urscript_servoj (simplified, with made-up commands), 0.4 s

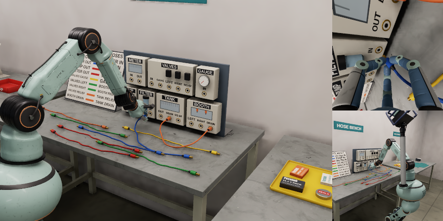R joints 9 38 106 -34 -27 -144, 651 -52 64, 78 12 -62, -63 18 -76, 12, tips 0 -12 146, 13 6 146, -14 7 146. Torso joints 256. Base. Camera -787 -1092 748, 79 50 -35, 53 -85 1
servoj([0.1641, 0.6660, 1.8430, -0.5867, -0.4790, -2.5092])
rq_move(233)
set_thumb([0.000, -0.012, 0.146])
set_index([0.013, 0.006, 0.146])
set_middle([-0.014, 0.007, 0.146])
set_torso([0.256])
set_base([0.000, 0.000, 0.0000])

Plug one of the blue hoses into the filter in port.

servoj([0.1604, 0.6819, 1.7885, -0.6240, -0.4390, -2.4680])
rq_move(255)
set_index([0.002, 0.004, 0.141])
set_middle([-0.003, 0.006, 0.142])
set_base([0.000, 0.000, 0.0002])
